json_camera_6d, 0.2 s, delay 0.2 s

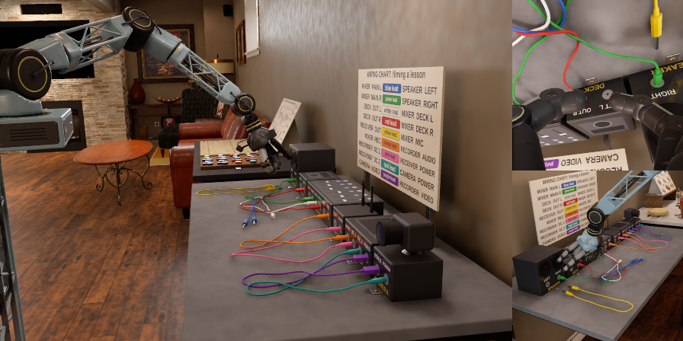R 77 2 1799, 45 88 13, 27 -28 92, 25, tips 0 -25 158, 30 124 157, 0 23 160, -30 125 157. Camera 469, -3 -98 -20
{"arm": {"position": [0.077, 0.002, 1.799], "rotation": [-0.849, 0.383, 0.364, 0.271, -0.276, 0.922], "gripper": 0.025, "thumb": [0.000, -0.025, 0.158], "index": [0.030, 0.124, 0.157], "middle": [0.000, 0.023, 0.160], "ring": [-0.030, 0.125, 0.157]}}

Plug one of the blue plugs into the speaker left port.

{"arm": {"position": [0.051, 0.019, 1.719], "rotation": [-0.598, 0.307, 0.741, 0.705, -0.239, 0.668], "gripper": 0.025, "thumb": [0.000, -0.025, 0.158], "index": [0.030, 0.124, 0.157], "middle": [0.000, 0.024, 0.160], "ring": [-0.030, 0.125, 0.157]}}
